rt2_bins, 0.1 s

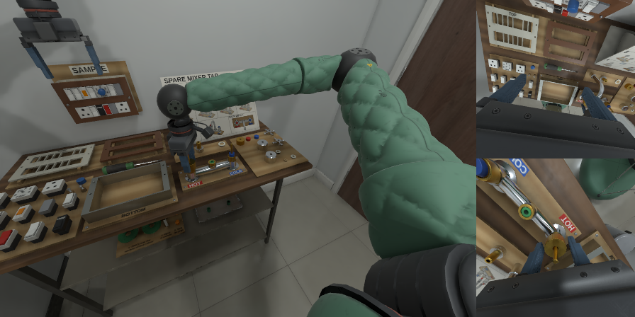R 612 -58 919, 0 0 -100, -89 46 0, 47. L 828 187 1176, 0 0 -100, 0 -100 0, 110. Base. Head -23 38. Camera 143 -33 1293, 72 -31 -62, -39 -92 0

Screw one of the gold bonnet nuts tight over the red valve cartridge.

0 128 128 128 128 128 128 194 128 128 128 128 128 128 0 128 128 128 128 128
